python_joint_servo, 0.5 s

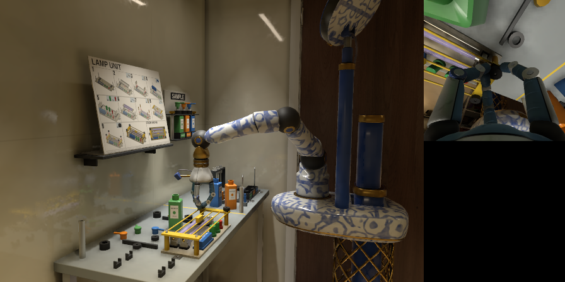R joints -81 58 -67 87 55 73 96, 447 348 76, -1 0 -100, 0 -100 0, 20, tips 0 -17 146, 17 10 146, -12 -13 137. Torso joints 527. Base. Camera -34 1514 430, 35 -93 -8, -94 -35 0
arm.servo_j([-1.415, 1.008, -1.175, 1.523, 0.963, 1.272, 1.671])
arm.gripper.move(0.020)
arm.move_thumb(0.000, -0.017, 0.146)
arm.move_index(0.017, 0.010, 0.146)
arm.move_middle(-0.012, -0.013, 0.137)
torso.move(0.527)
base.move(0.000, 0.000, 0.000)

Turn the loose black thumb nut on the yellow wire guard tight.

arm.servo_j([-1.416, 1.006, -1.173, 1.532, 0.962, 1.269, 1.666])
arm.gripper.move(0.042)
arm.move_thumb(0.000, -0.025, 0.147)
arm.move_index(0.022, 0.014, 0.147)
arm.move_middle(-0.031, 0.021, 0.149)
